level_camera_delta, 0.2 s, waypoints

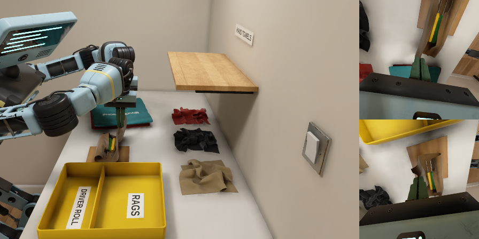R -191 505 1097, -1 100 0, -99 -1 -10, 2. L -205 497 1263, -1 100 1, -99 -1 -10, 2. Base. Camera 661, 2 40 92, 100 -5 0

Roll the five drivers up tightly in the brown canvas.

R476495498501500501503 L473494498500500500503 B500500500
